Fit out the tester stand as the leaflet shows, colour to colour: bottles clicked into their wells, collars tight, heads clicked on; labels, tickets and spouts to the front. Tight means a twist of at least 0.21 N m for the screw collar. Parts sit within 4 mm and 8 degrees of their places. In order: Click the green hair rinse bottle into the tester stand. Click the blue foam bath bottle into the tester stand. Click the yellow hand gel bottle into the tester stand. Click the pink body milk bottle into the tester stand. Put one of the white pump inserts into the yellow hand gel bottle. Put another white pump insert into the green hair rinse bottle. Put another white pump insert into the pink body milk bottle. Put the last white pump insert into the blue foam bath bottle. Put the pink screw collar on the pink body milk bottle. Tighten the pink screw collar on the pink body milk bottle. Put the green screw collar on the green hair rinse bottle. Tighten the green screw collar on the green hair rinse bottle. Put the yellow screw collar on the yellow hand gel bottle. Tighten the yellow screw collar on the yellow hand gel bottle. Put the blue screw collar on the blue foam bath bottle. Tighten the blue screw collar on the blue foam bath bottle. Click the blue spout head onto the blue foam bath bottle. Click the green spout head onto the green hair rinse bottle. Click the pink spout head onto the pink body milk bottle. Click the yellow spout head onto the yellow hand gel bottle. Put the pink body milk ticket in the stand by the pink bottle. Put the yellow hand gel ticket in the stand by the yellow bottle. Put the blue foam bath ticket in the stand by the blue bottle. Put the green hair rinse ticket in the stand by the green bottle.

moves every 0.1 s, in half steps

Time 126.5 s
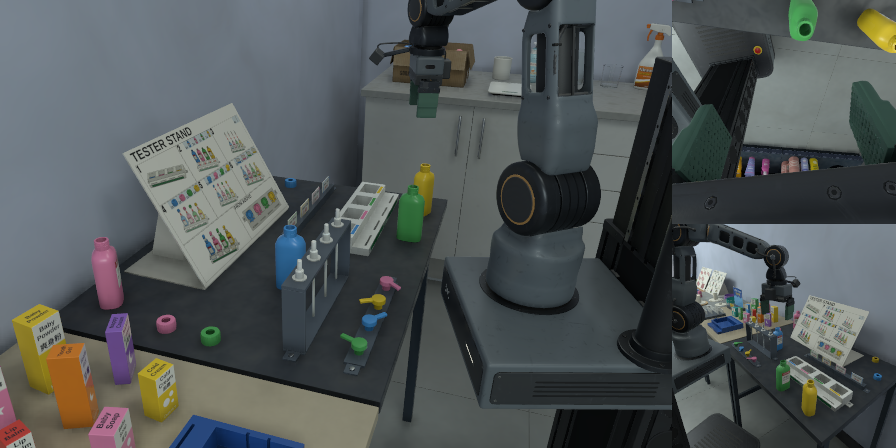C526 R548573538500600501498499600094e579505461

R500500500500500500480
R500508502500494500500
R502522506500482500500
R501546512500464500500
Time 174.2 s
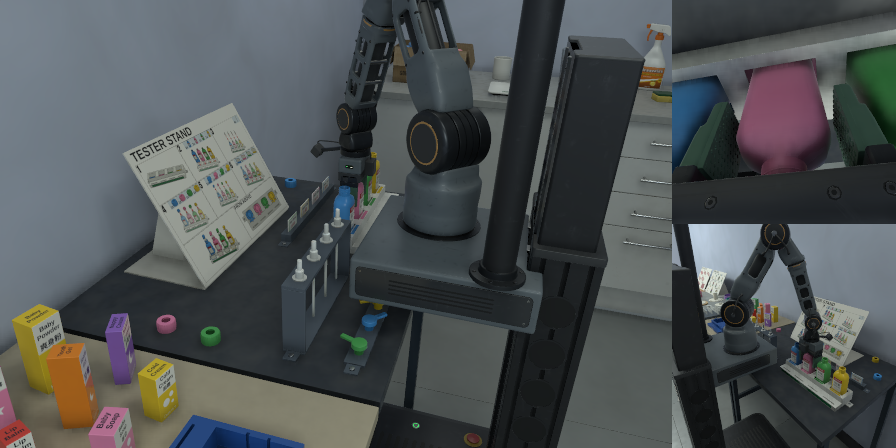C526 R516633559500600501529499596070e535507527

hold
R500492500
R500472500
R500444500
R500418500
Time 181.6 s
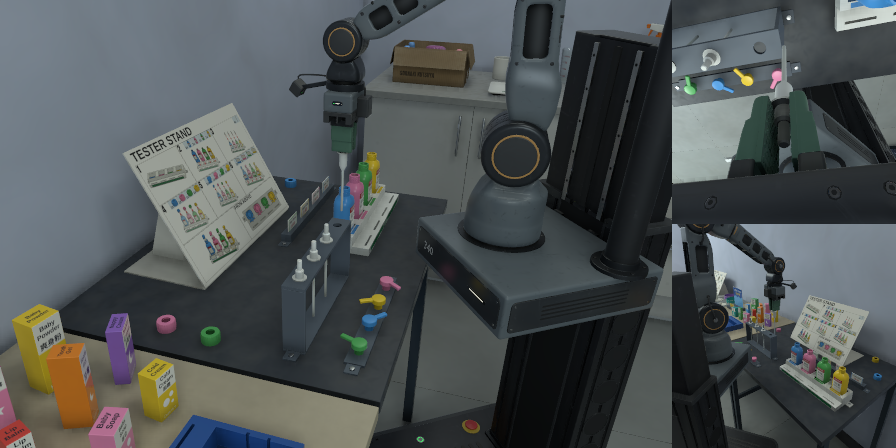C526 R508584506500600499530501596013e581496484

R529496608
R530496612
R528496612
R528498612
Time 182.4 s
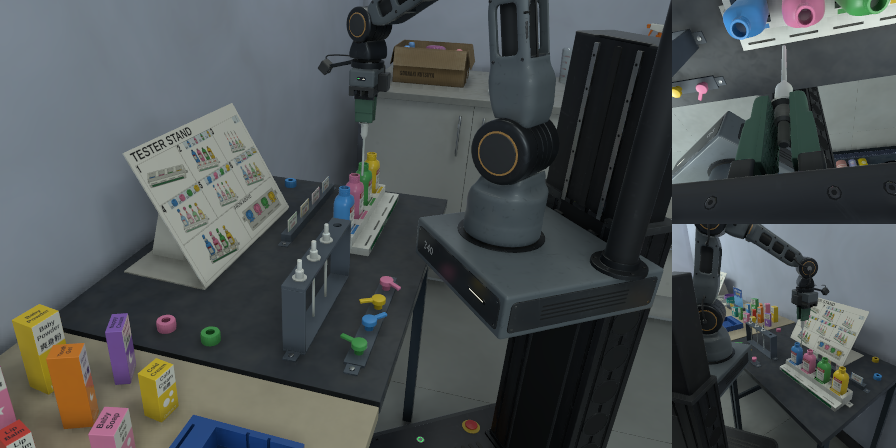C526 R520582552500600499530501596013e573497493

R530498614
R528498614
R528498612
R528498612
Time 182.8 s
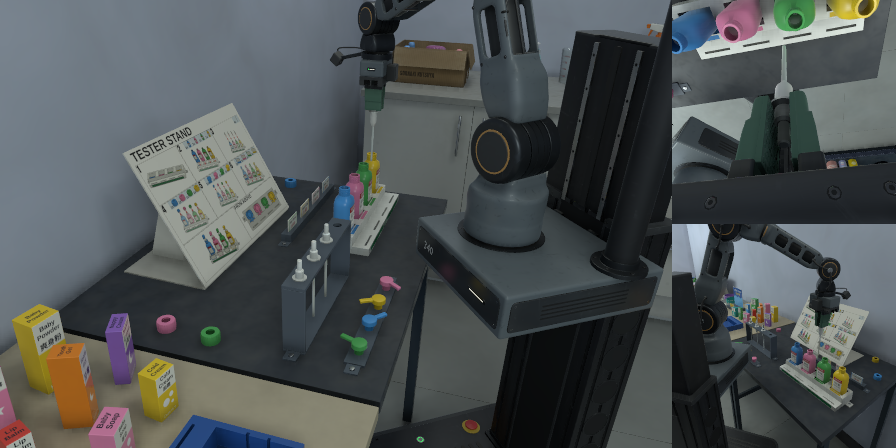C526 R527582575500600499530501596013e568501506

R529498610
R525500605
R520500583
R513500557
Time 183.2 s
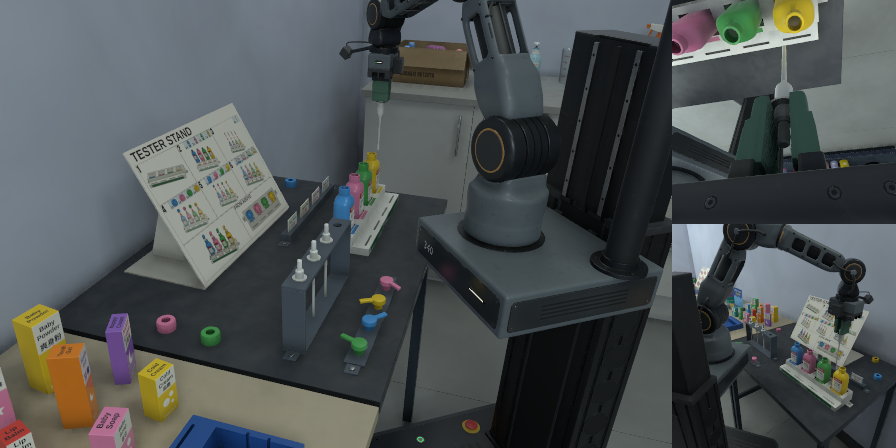C526 R532581593500600499530501596013e566507520

R507500528
hold
hold
hold
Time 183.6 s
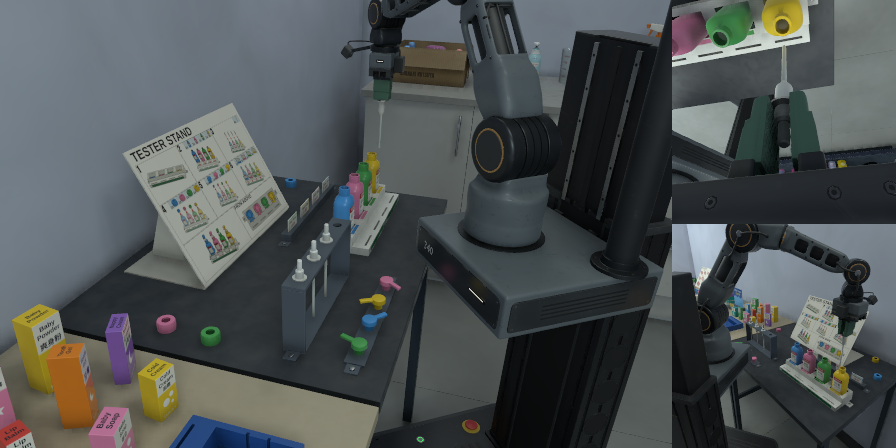C526 R533581597500600500530500596013e565508522

R488502505500498502500
R475508511
R475522511
R486536505
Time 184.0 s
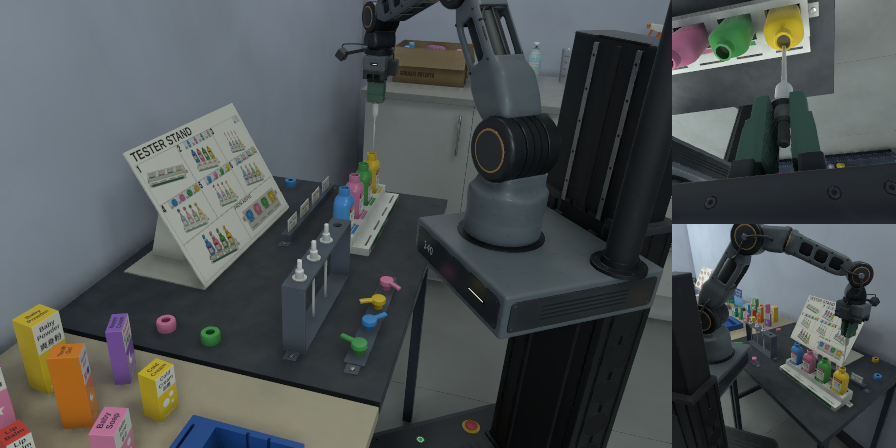C526 R529584598499600500529500596013e563510524

R494556502
R498574502
R500588500
R500584500
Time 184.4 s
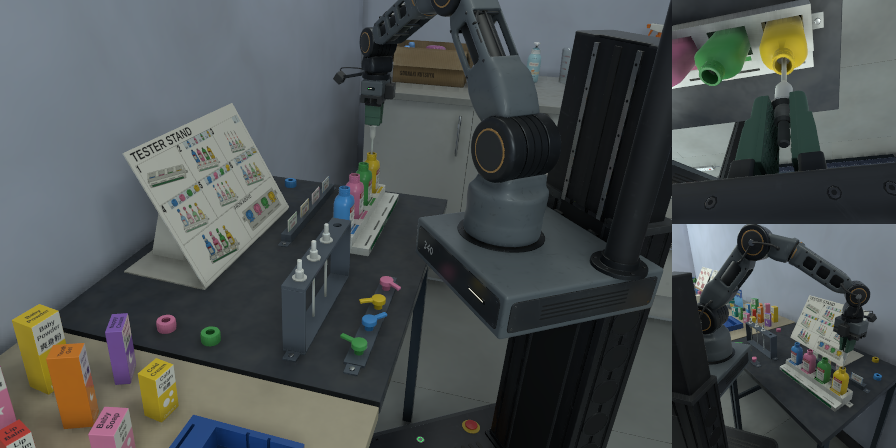C526 R528600599499600500529500596013e561514529

R500570498
R500552500
R500540500
R502536500
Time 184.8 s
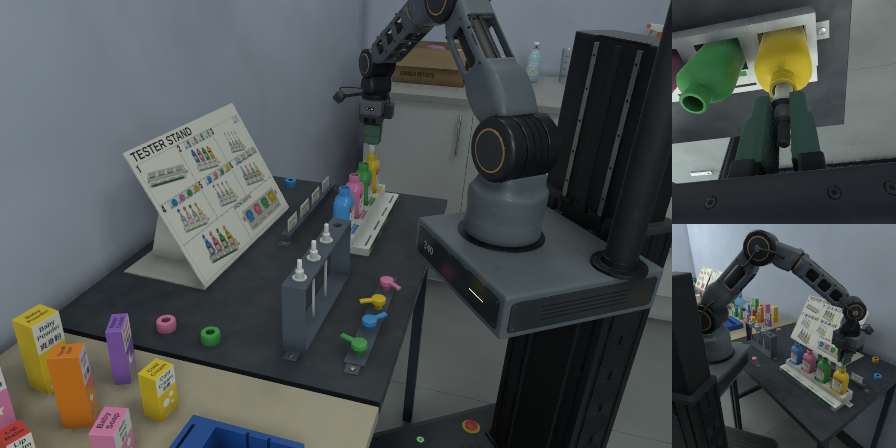C526 R528611599499600500529500596013e560518532

R500534500
R500530500
R500518500
hold
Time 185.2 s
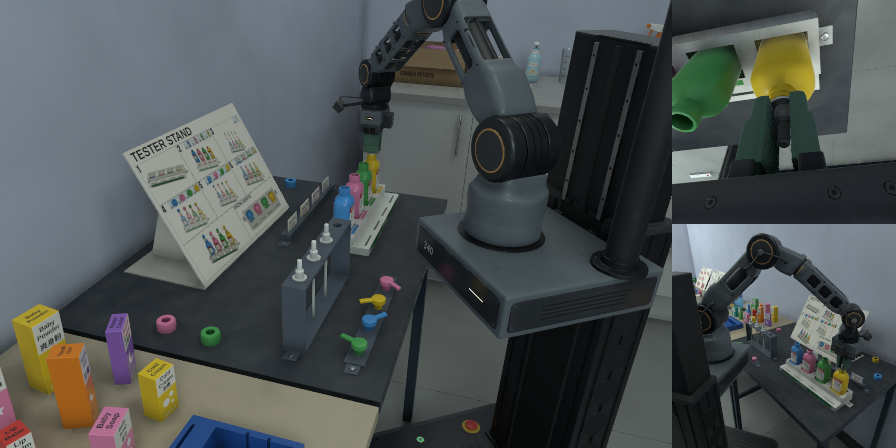C526 R528616599499600500529500596013e559520534

hold
R500500500500500500517
hold
hold
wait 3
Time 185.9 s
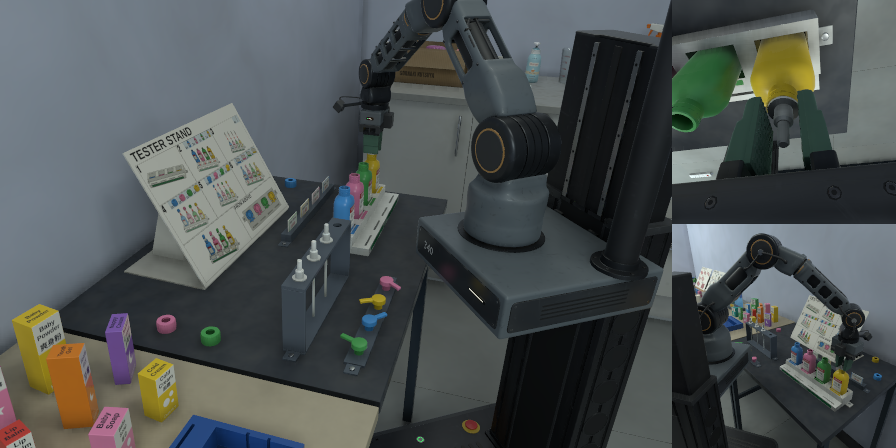C526 R528616599499600500529500596023e559520534

hold
hold
R500496500
R500482500
R500466500
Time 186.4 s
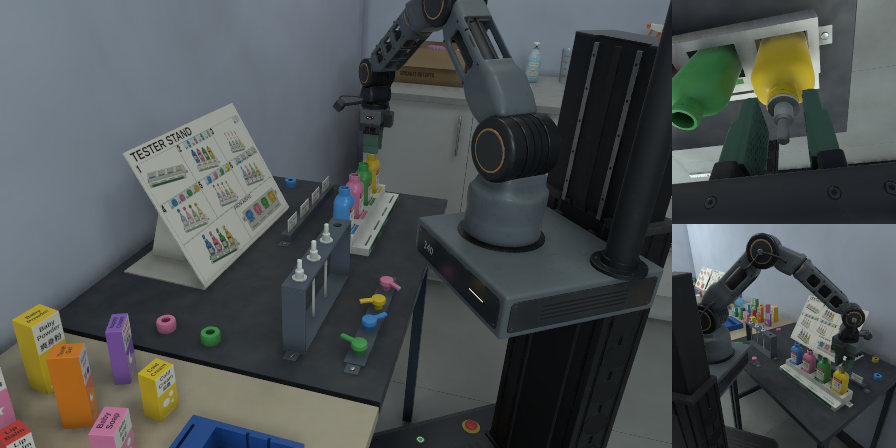C526 R528615599499600500529500596030e559519534

R500454496
R499454490
R493468476
R490486455
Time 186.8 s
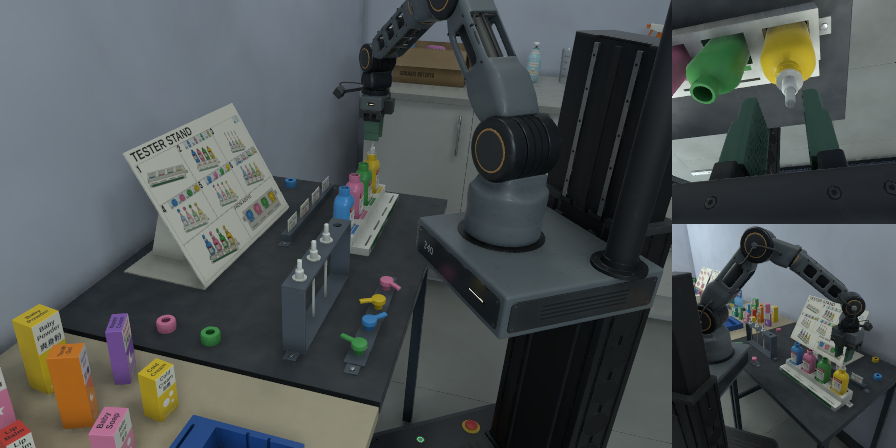C526 R528606596499600500529500596030e560515530

R483496431
R480500411
R477500399
R475500395
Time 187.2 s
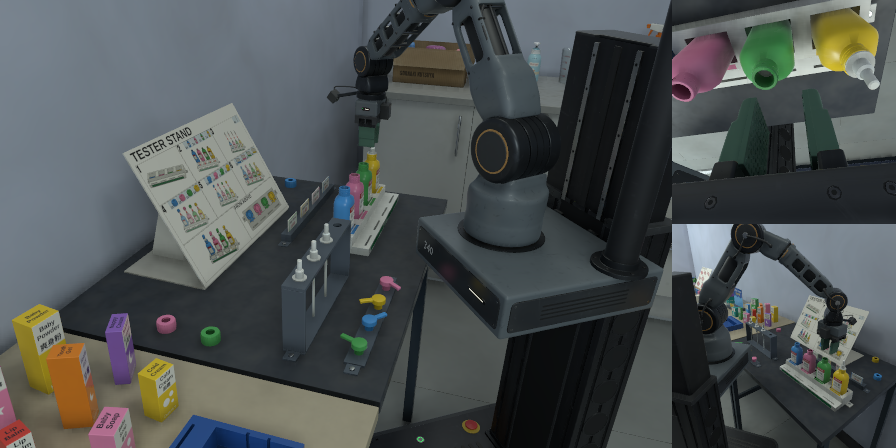C526 R524606579499600500529500596030e560508519

R475502393
R475502391
R475502391
R475502391
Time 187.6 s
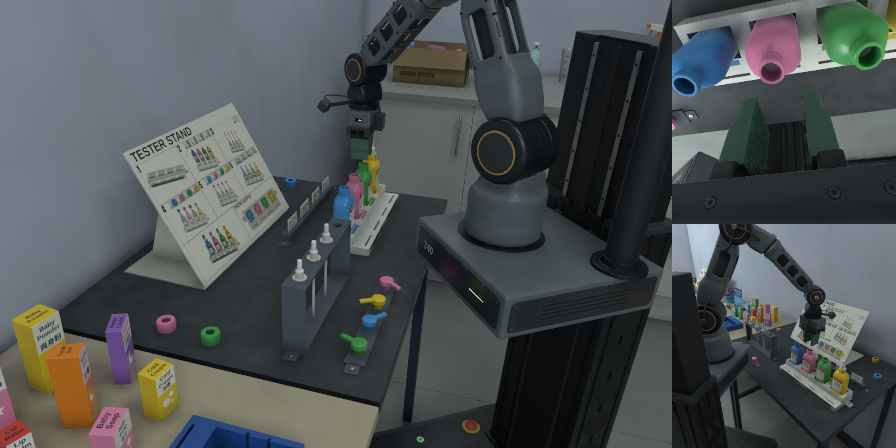C526 R518606557499600501529500596030e562503507

R475502391
R475500391
R475500393
R475502393
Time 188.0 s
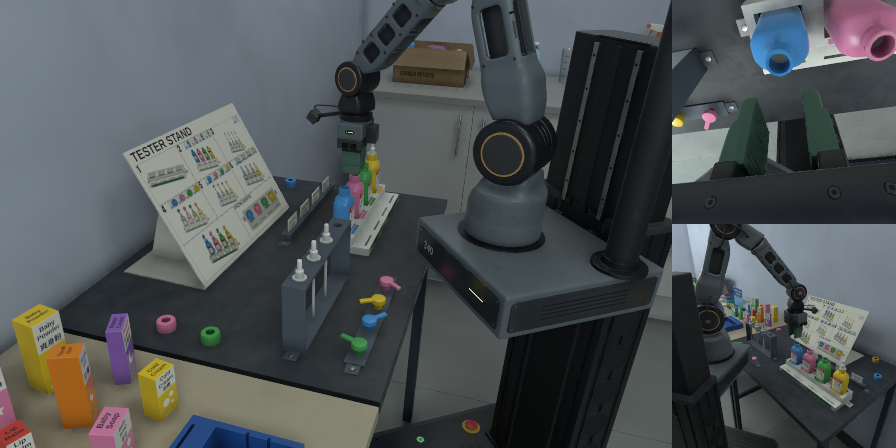C526 R513607534499600501529500596030e564499497

R473502393
R473502391
R475502391
R475502391
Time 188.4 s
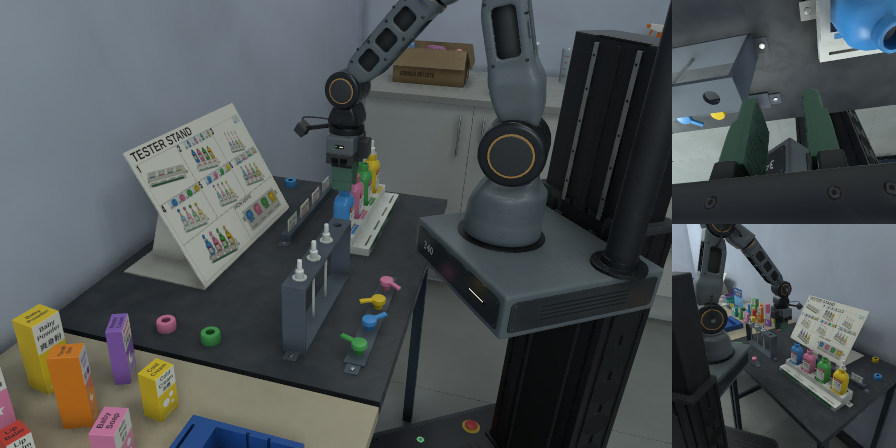C526 R508607512499600501529500596030e565498490

R473502391
R473502393
R475500399
R477500407
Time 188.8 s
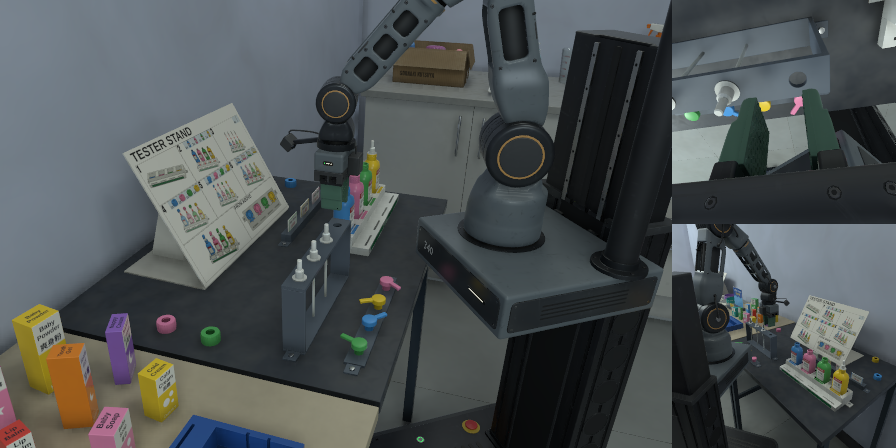C526 R503608490499600501529500596030e564498485

R482502427498502498500
R487506449
R491504476498500500500
hold
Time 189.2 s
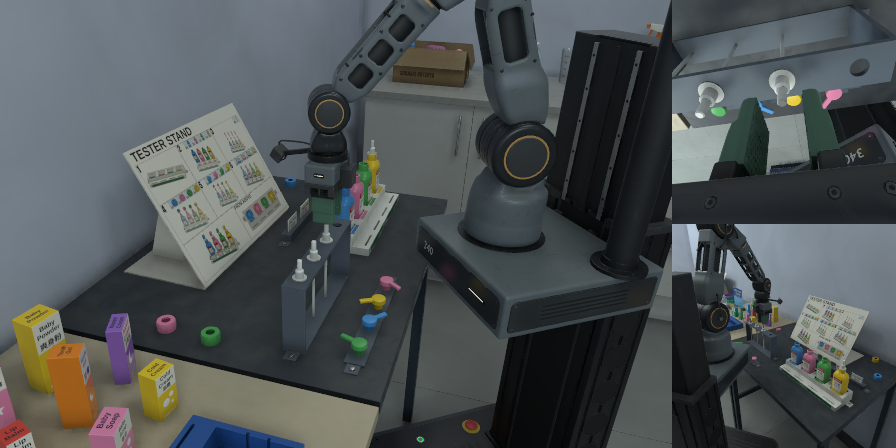C526 R500608478500600500529500596030e561499482

hold
hold
R500520500
R500540500
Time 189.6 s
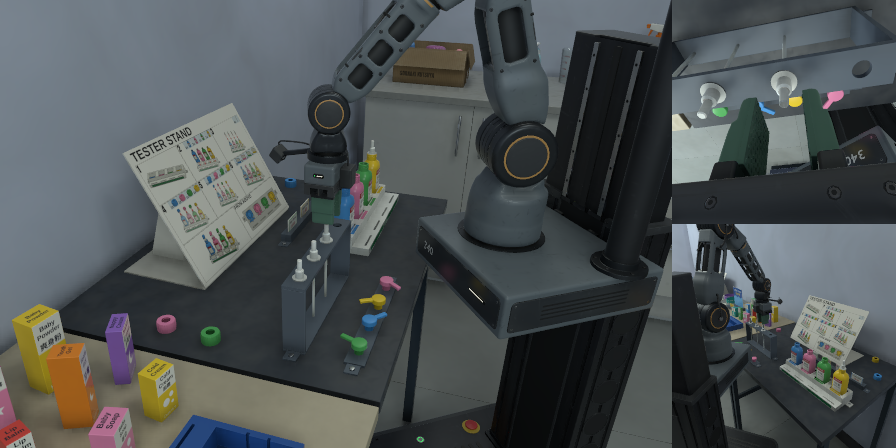C526 R500608478499600500529501596030e560499482

R500550500
R498544498
R500528498
R500510500
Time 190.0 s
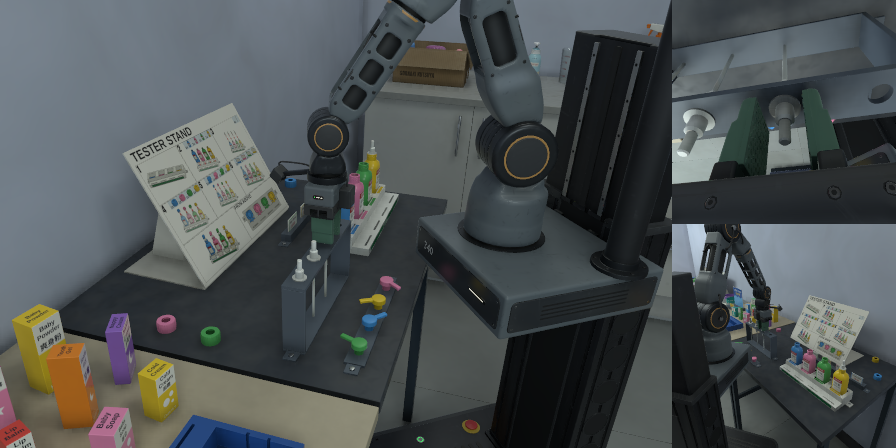C526 R500618478500600500529501596030e553502482

hold
R500500500500500500478
R500500500
hold
hold
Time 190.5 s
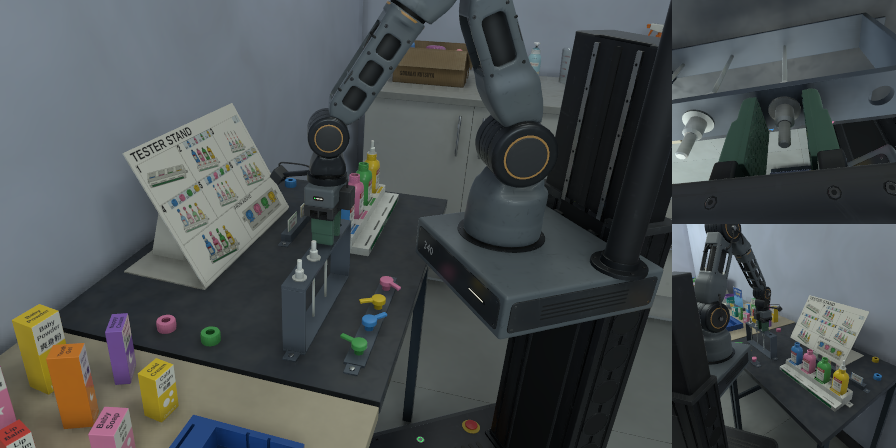C526 R500619478500600500529501596030e553502482

hold
hold
hold
hold
R500496500
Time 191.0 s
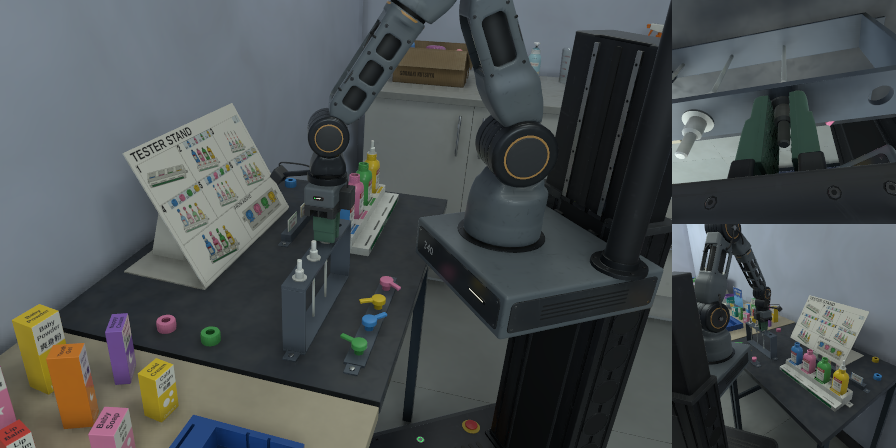C526 R500618478500600500529501596013e553502482

R500482500
R500462500
R498432500
R498408500
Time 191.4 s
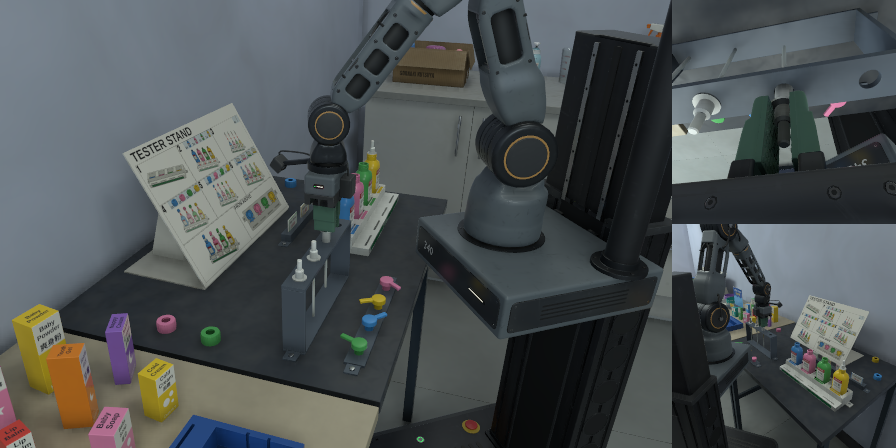C526 R500611478499600500529501596013e559500482

R500394500
R502394500
R502412502
R500434506
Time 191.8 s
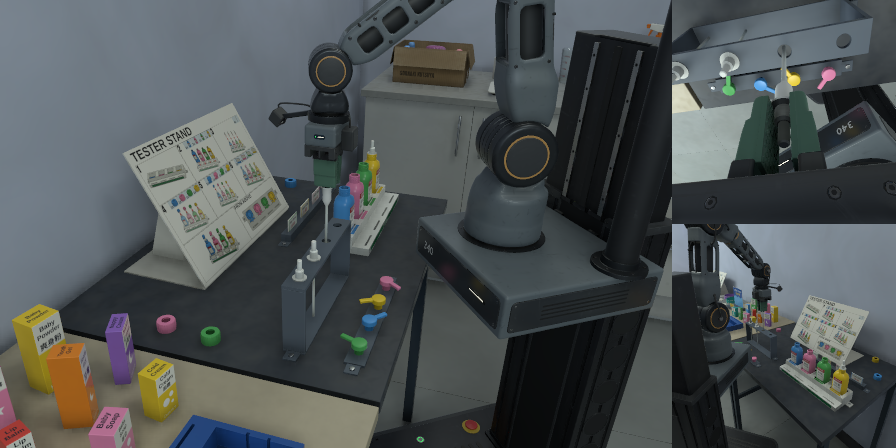C526 R500590478499600500529501596013e573497483

R503462518
R508480536
R517492565
R524496589
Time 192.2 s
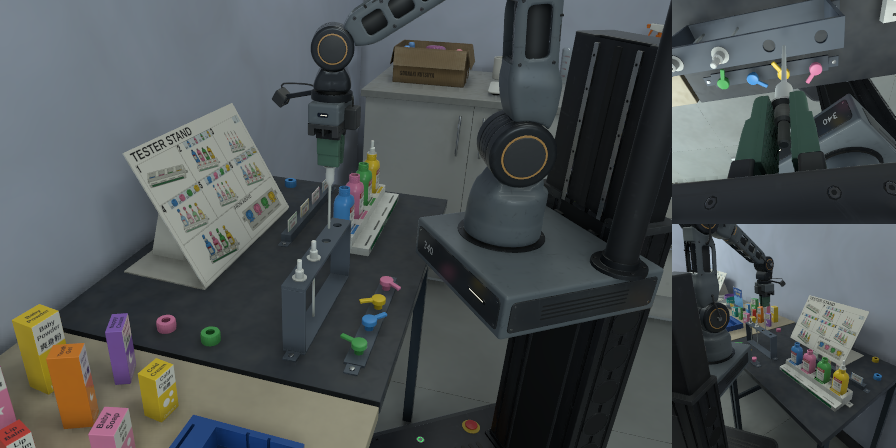C526 R502584486499600499529501596013e578496484

R527496603
R529496608
R529496610
R529496610502500500500
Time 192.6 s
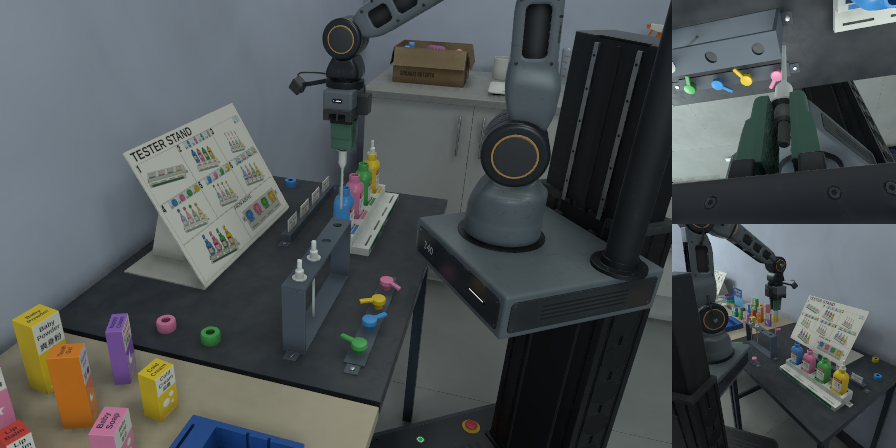C526 R508583508499600499529501596013e580496484

R528496612
R528496612
R528496612
R528498612
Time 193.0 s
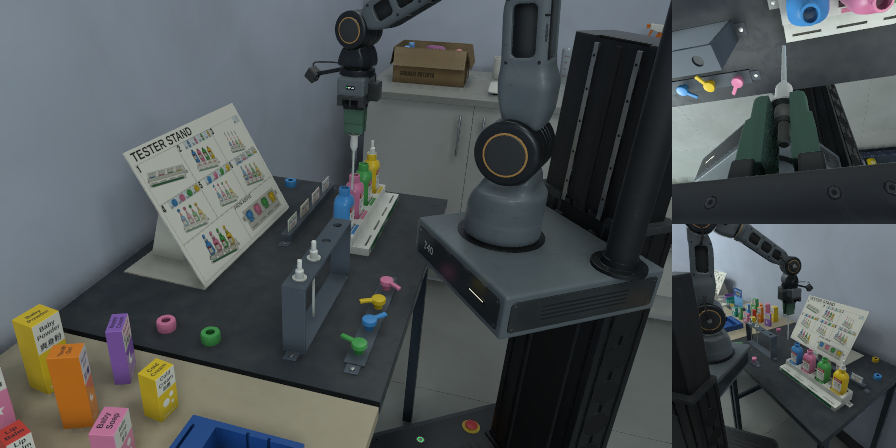C526 R514582531499600499529501596013e577496487

R528498612
R528498612
R528498612
R526498611
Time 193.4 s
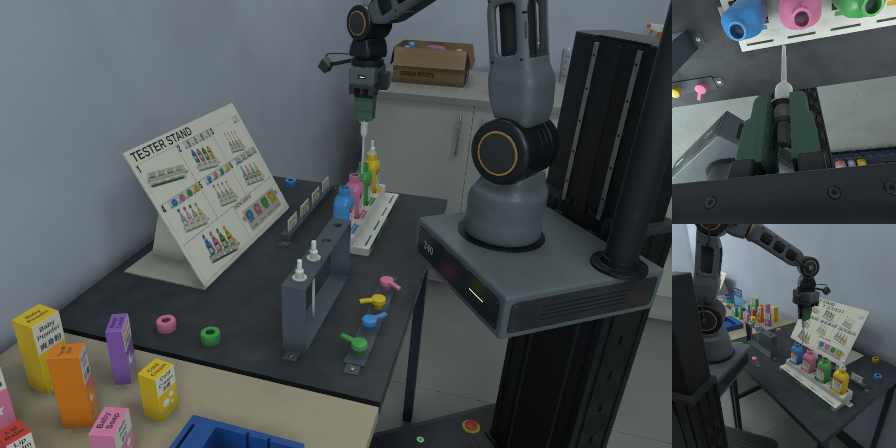C526 R520582551499600499529501596013e572498495

R527498609
R525498601502500500500
R520498579
R513500555
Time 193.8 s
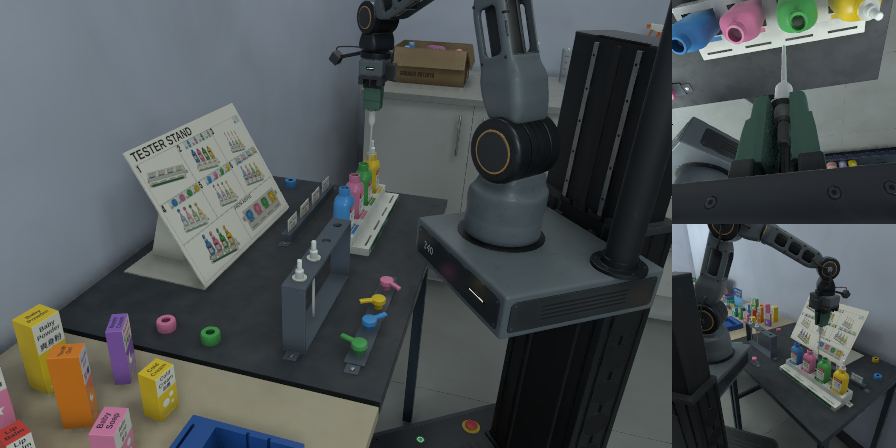C526 R526581574499600499529501596013e568501506

R507500528
hold
hold
hold
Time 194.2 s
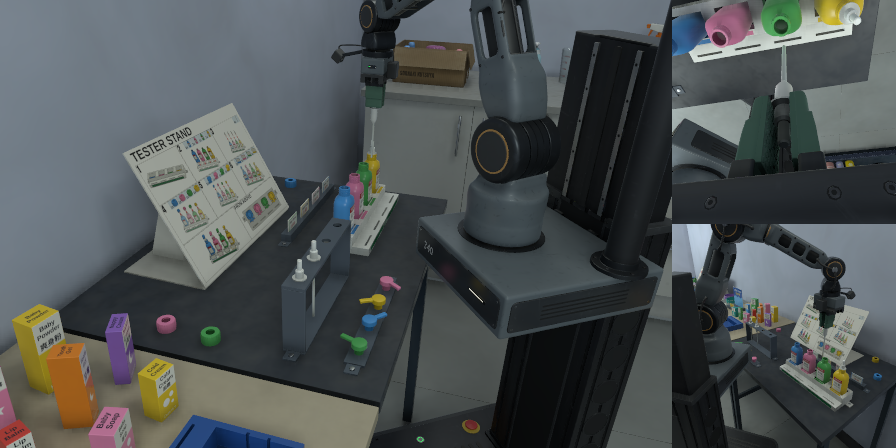C526 R527581577499600500529500596013e567502509

R486504505
R474508509
R474520509
R484532505
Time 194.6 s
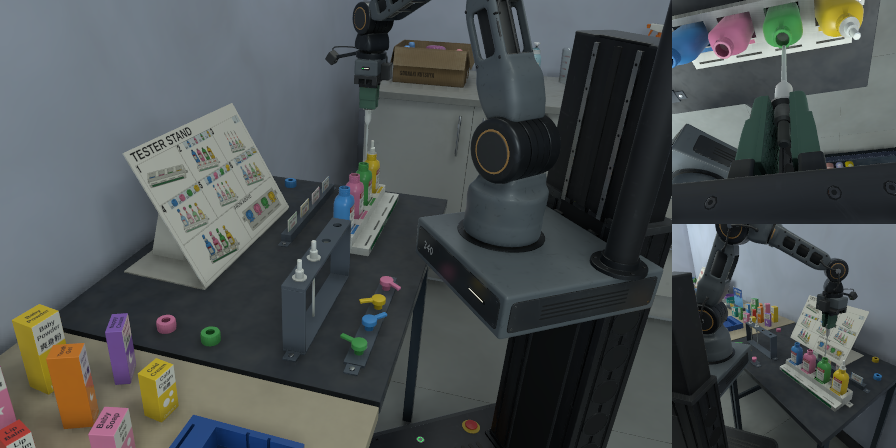C526 R523582578500600500529500596013e565503511

R494556502
R498576500
R500586500
R500584500
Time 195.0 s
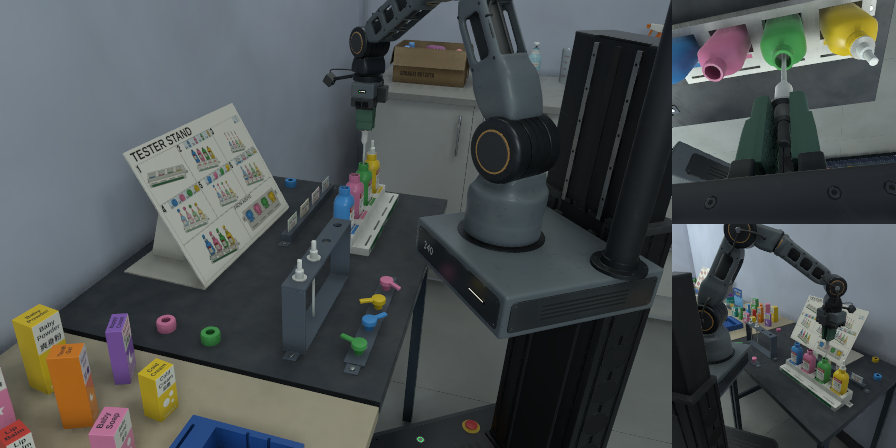C526 R522598579499600500529500596013e562506516

R500570498
R500554498
R500542500
R500538500
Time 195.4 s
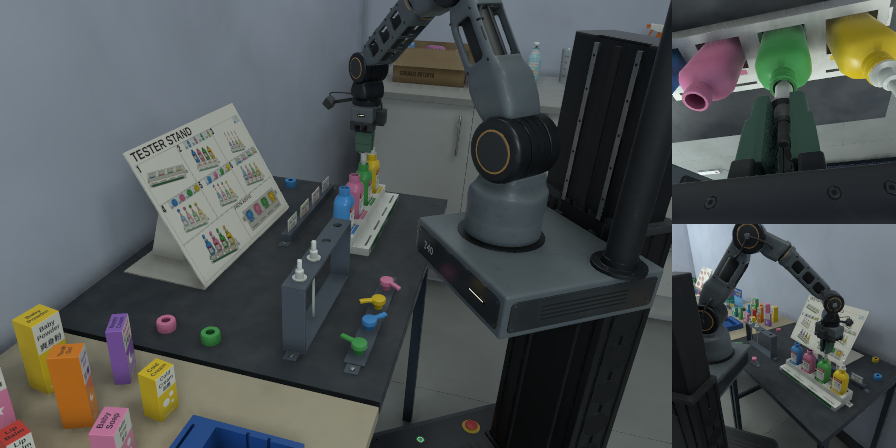C526 R522610579499600500529500596013e559510521

R500534500
R500530500
R500518500
hold
